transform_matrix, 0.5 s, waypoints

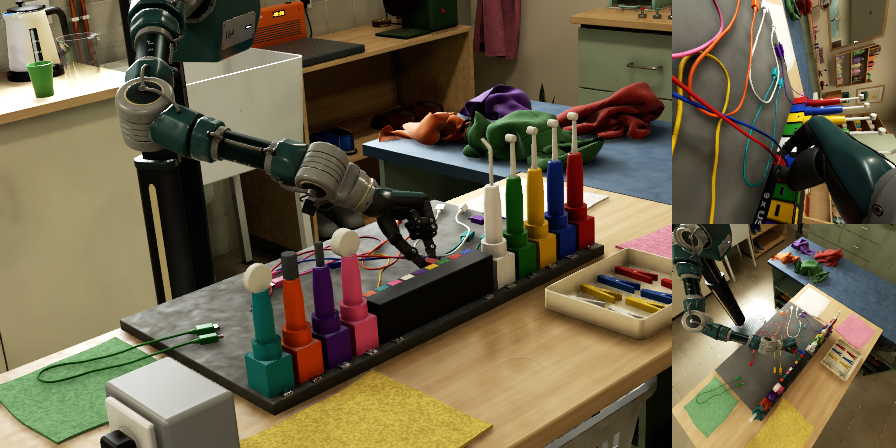R 640 -369 67, 56 -17 -81, 38 92 7, 4, tips 14 33 124, 16 58 125, 6 45 63, -10 43 56, -22 42 51. Base. Camera 1228 -1849 710, -42 84 -34, 90 42 -8
matrix: -0.737 0.380 0.559 0.640 0.349 0.922 -0.166 -0.369 -0.579 0.073 -0.812 0.067; gripper: 0.004; thumb: 0.014 0.033 0.124; index: 0.016 0.058 0.125; middle: 0.006 0.045 0.063; ring: -0.010 0.043 0.056; little: -0.022 0.042 0.051
base: 0.000 0.000 0.000

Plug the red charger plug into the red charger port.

matrix: -0.736 0.381 0.560 0.642 0.349 0.922 -0.168 -0.370 -0.580 0.071 -0.812 0.063; gripper: 0.000; thumb: 0.017 0.048 0.119; index: 0.018 0.045 0.120; middle: 0.006 0.045 0.062
